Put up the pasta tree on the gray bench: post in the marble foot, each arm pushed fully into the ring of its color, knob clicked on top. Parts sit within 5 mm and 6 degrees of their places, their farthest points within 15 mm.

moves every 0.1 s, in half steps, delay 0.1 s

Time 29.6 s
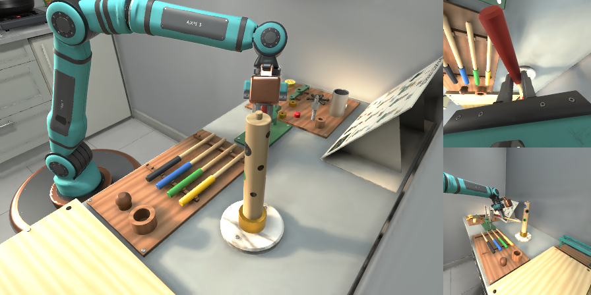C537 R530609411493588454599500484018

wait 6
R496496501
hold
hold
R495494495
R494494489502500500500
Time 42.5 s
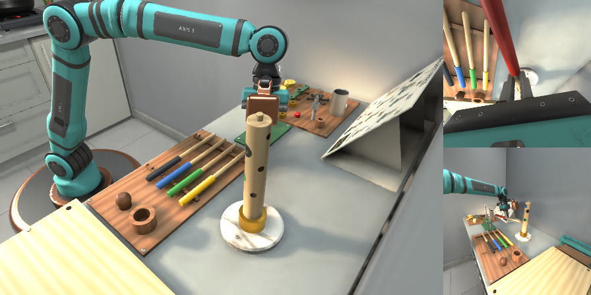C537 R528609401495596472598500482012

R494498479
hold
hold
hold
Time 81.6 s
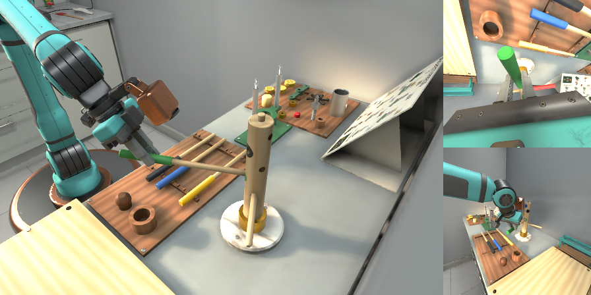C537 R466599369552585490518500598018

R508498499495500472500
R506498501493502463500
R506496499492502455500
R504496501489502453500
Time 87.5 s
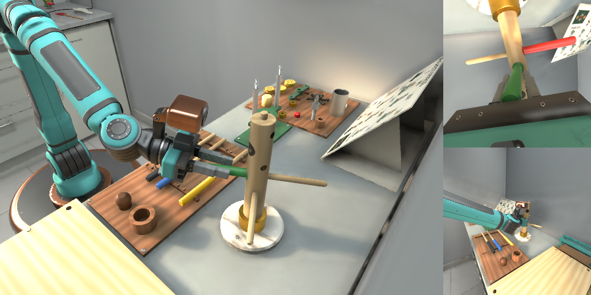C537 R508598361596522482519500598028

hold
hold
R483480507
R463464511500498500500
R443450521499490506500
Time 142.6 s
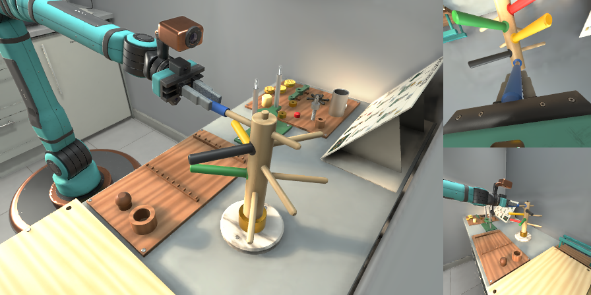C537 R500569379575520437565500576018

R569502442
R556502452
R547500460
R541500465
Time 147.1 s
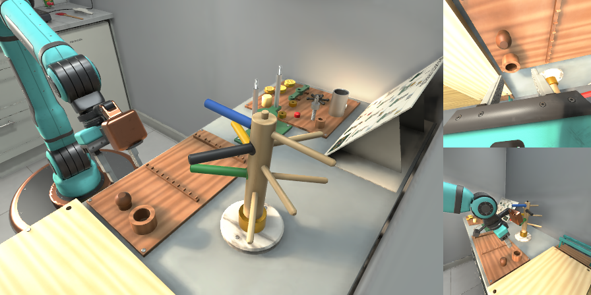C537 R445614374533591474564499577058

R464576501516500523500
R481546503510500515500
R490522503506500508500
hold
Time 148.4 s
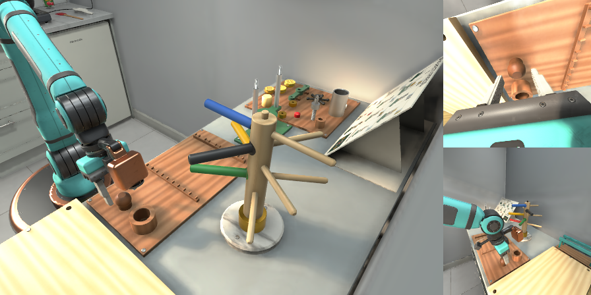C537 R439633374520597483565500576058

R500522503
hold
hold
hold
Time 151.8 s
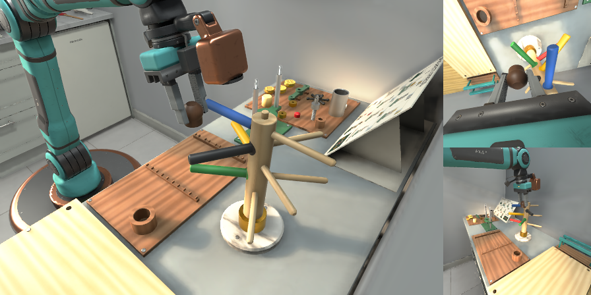C537 R493565362520597483565500576040

R618446491
R614458492
R594478493
R570498496
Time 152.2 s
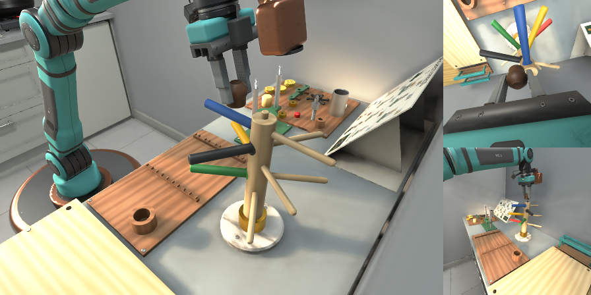C537 R510556360520597483565500576040

R540506498
R517506499
R503502500
hold
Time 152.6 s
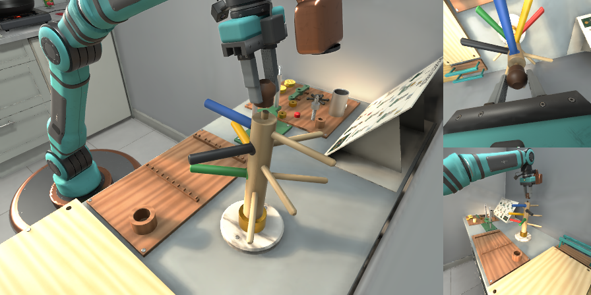C537 R523556360520597483565500576040

hold
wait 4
R494496500
hold
hold
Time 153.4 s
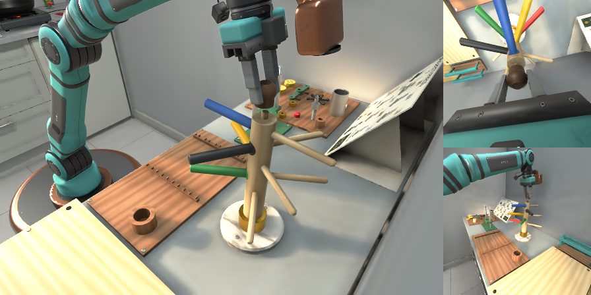C537 R523556359520597483565500576040

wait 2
R502502499
R504506499
R504512499
R502514499497498500500
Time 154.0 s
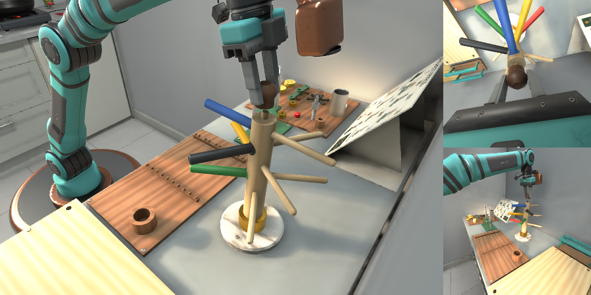C537 R523557359520597483565500576040

R497514500
R496514501
R496514501
R497514500
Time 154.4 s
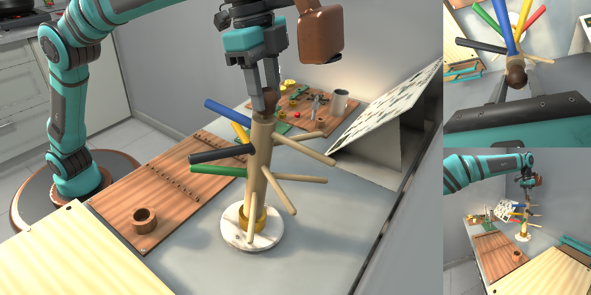C537 R524559359520596482564501577040

R497510500
hold
hold
hold
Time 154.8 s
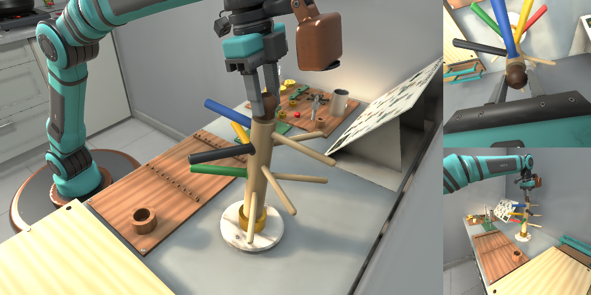C537 R524562359520596482564501577040

R492498499
R486498499
R480500498
R480502498
R484508500
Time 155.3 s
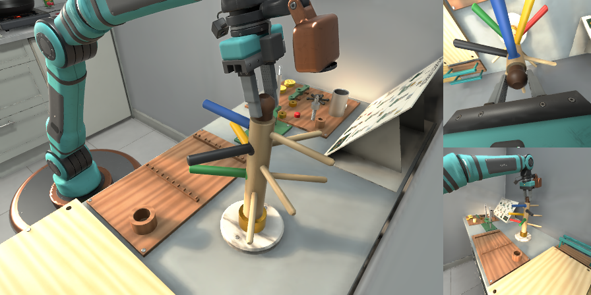C537 R523562359520596482564501577040

R490510501
R496510501
hold
hold
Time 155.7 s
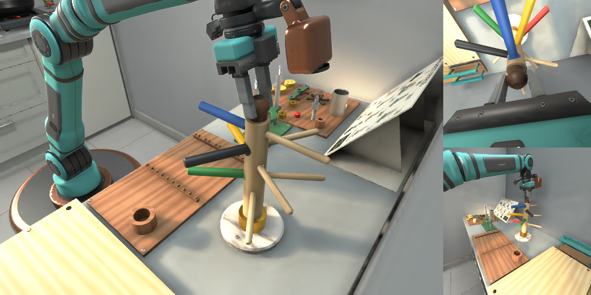C537 R520563359521596482564501577040

hold
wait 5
R499500498
R499492498
hold
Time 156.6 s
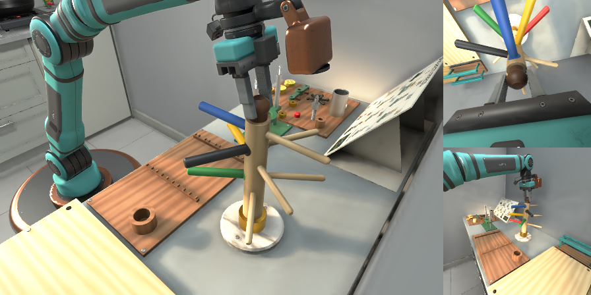C537 R520563359520596482564501577040

R498490501
hold
hold
hold
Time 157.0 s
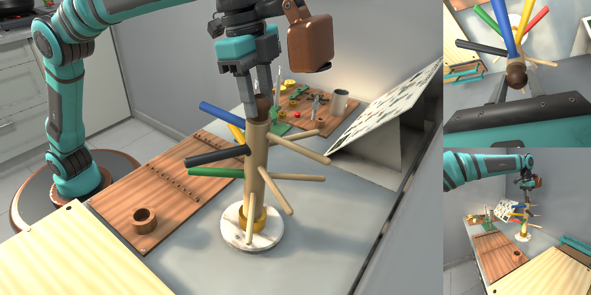C537 R521562359520596482564501577040

hold
R497486500
R497476500
R497470500
R496470501
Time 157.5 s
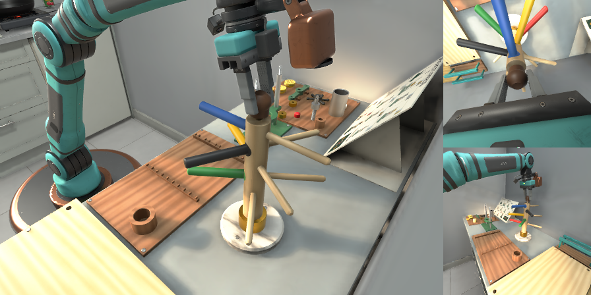C537 R521560359520596482564501577040

R496478501
R497486500
hold
R497496500
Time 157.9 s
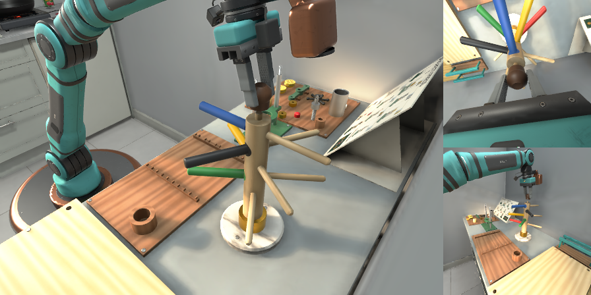C537 R521557359520596482564501577040

hold
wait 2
R496506501500502497500
R496514501499502496500
R494520502
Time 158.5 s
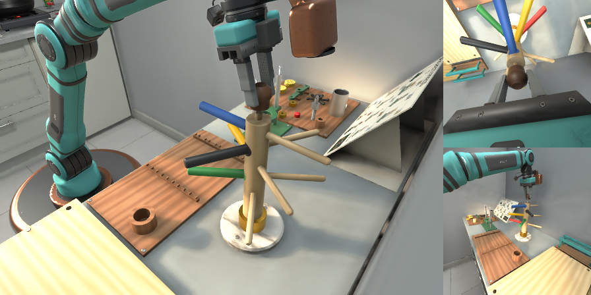C537 R521557359520596482564501577040

R496520501
R496520501
R497522500
R499522498
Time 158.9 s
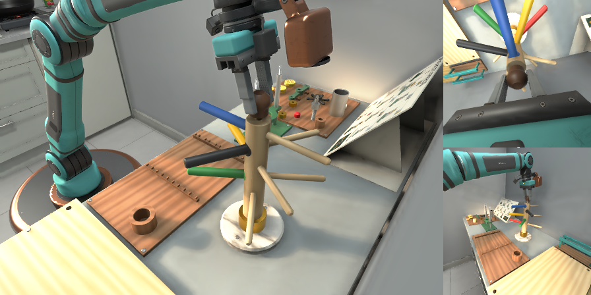C537 R520561359522596482565500576040

R499522498
hold
R499516498
hold
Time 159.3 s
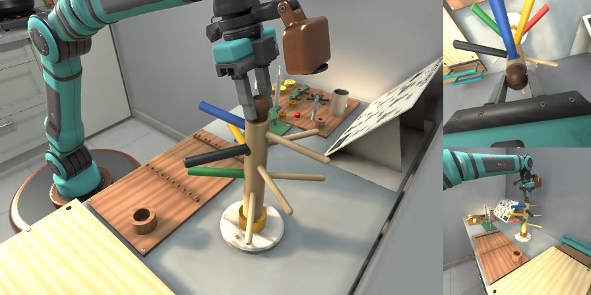C537 R520564359522596481565500576040

hold
hold
R497504500
R497500500500500500514
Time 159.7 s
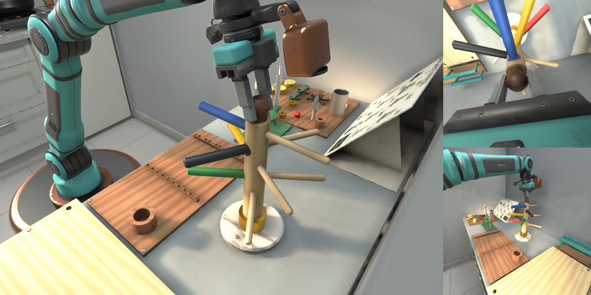C537 R520564359522596481565500576039

R497498500
hold
hold
hold
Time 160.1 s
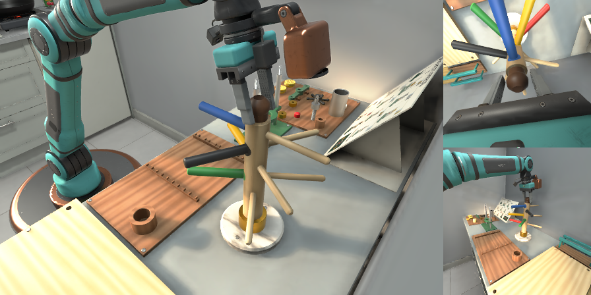C537 R521565359522596481565500576053

hold
R496496501
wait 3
R497474500504500502500
R499452498505500503500
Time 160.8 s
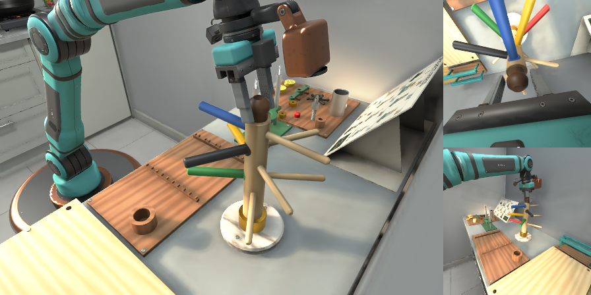C537 R520564359522596481565500576053

R500438497505500506500
R503442497505500506500
R502458499
R500476500
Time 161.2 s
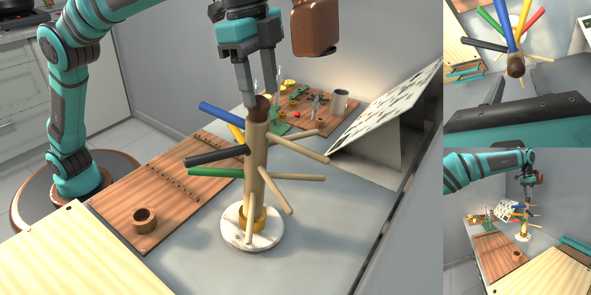C537 R521555359519597484565500576053

R497488500
hold
hold
R497498500500500500460
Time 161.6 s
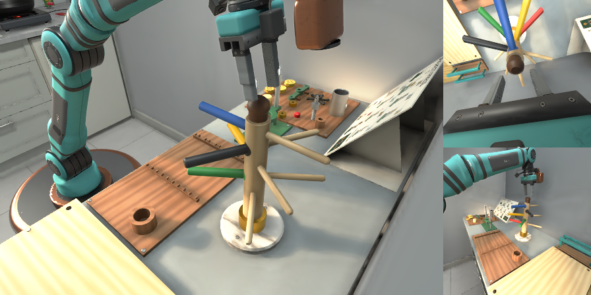C537 R521553359519597485565499576053

R497498500500500500460
R497498500500500500460
R496496501500500500480
R496496501
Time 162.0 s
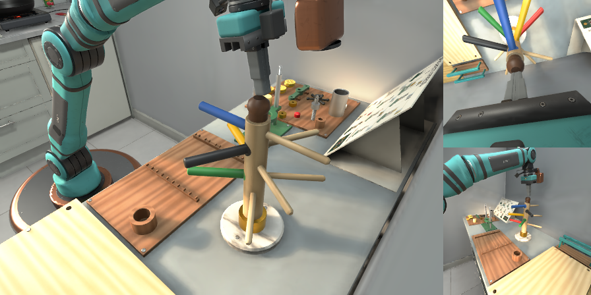C537 R521553358518597485565500576000

hold
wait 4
R497504497499500498500
R499510496
R499516496
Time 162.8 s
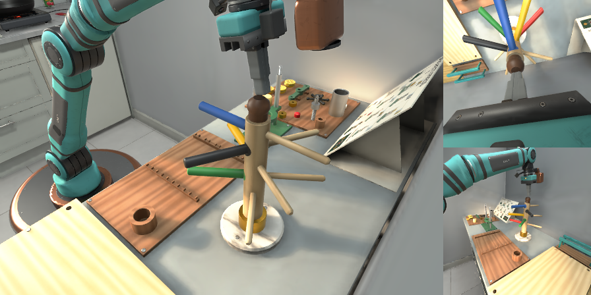C537 R521554358518597485565500576000

R500518497
R500518497
R502524496
R503530495
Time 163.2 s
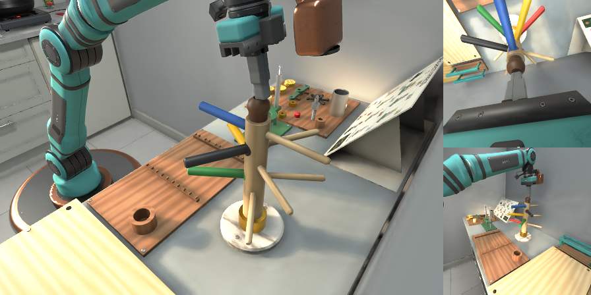C537 R521555358519597484565500576000

R505536493
R505538493
hold
hold
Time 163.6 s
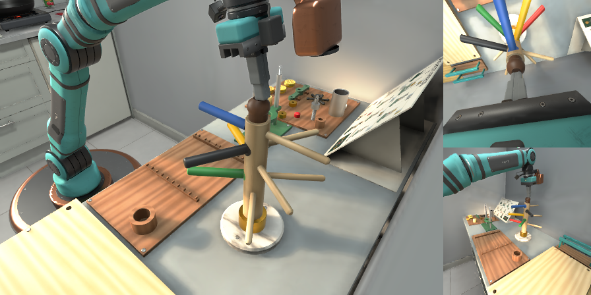C537 R521556358520597484565499576000

hold
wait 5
R502520496
R499506498
R499496498
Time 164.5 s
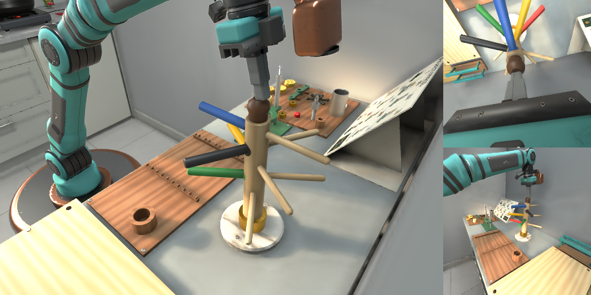C537 R521556358520597484565499576000

R499488498500500500540
R497486500500500500540
R496488501500500500540
R494490502500500500527
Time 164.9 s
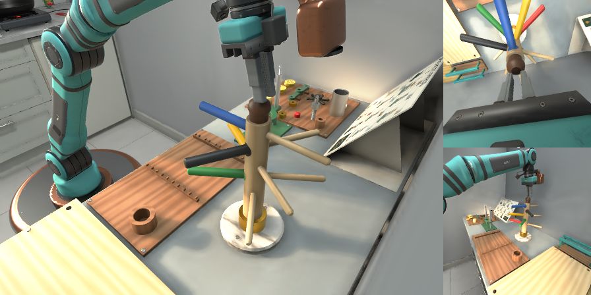C537 R522555357519597485565499576027

hold
hold
hold
hold
R493516504
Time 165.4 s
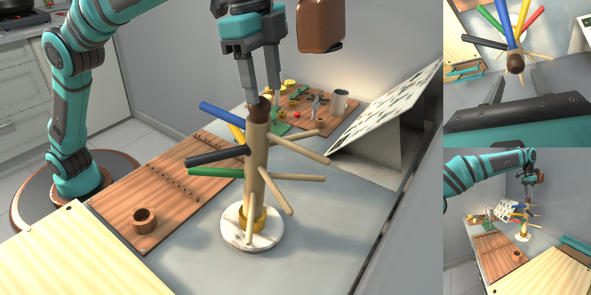C537 R522554358519597485565500576054

R489534509
R488544510498500501500
R489544509
R494532505
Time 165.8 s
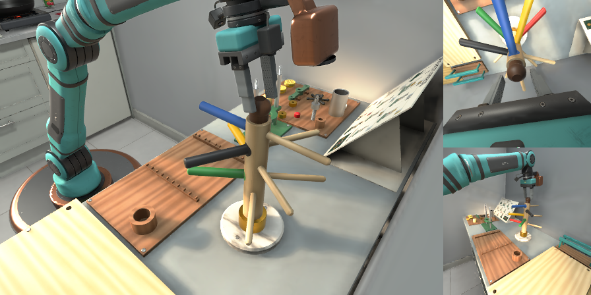C537 R521560359518597484565500576054

R494518502
hold
hold
hold
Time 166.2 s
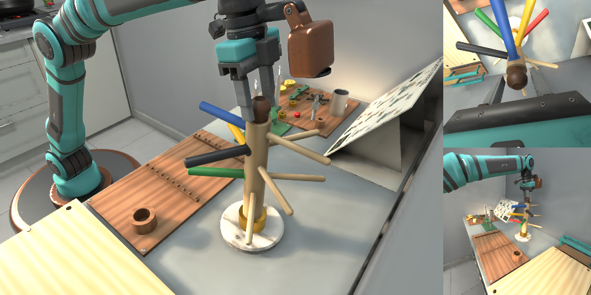C537 R520563359518597484565500576054

R497496500500500500460
R497498500500500500460
R497498500500500500460
R497498500500500500490
R497498500500500500490
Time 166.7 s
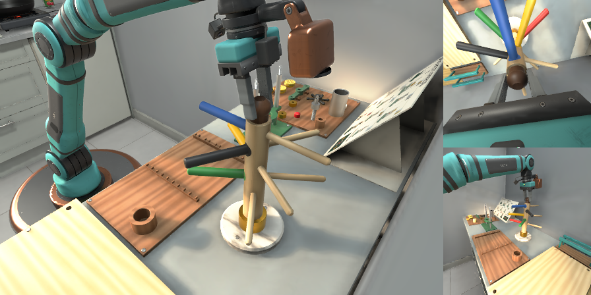C537 R520563359518597484565501576040

R497498500500500500490
hold
hold
hold
hold
R497496500
R497494500
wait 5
R496492501
R496490501
hold
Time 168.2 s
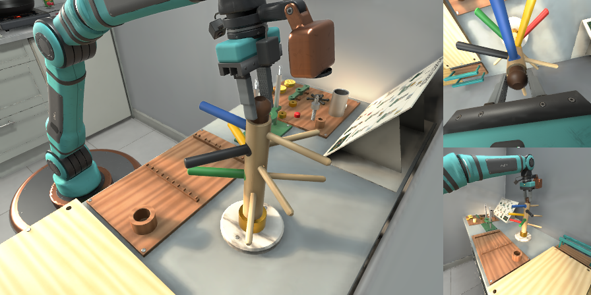C537 R521563359518597484565501576039

hold
hold
hold
R496500501
R496506501
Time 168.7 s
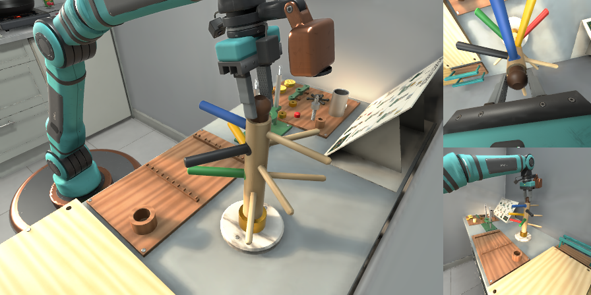C537 R520563359518597484565501576039

hold
hold
R499500498
R499498498500500500518
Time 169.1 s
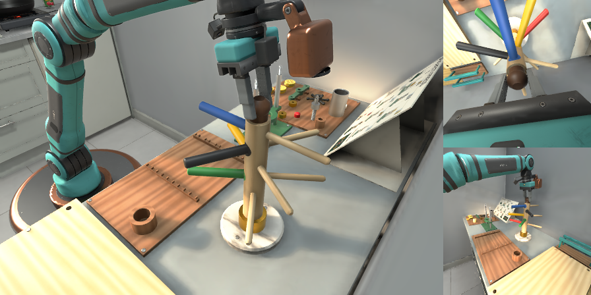C537 R520563359518597484565501576039

hold
hold
hold
hold
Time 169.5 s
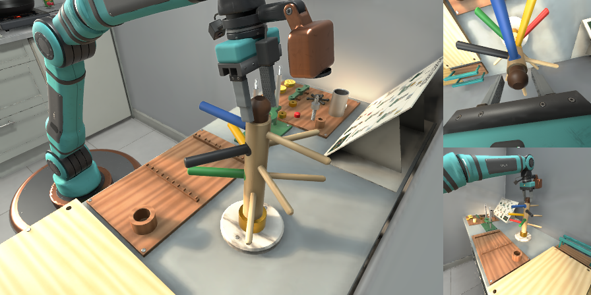C537 R520563359518597484565501576057

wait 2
R493474504500500500512
R485450510
R467428526
R448422544
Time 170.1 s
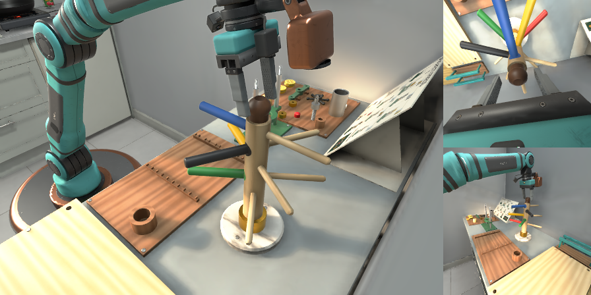C537 R519559360518597484565501576069

R425426561
R413436571
R409452575
R412466572
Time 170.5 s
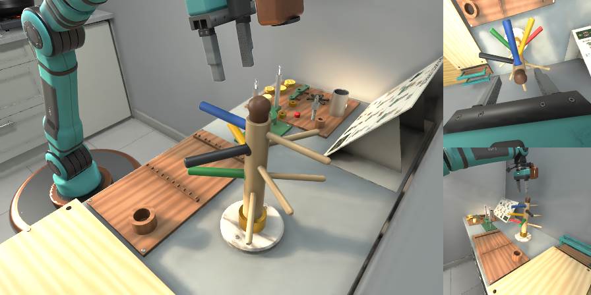C537 R508547370518597484565501576069

R425476561
R441484548
R464490528
R479494515
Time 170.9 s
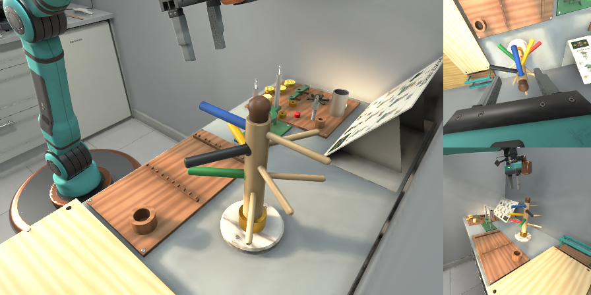C537 R496544380518597484565501576069

hold
hold
hold
hold
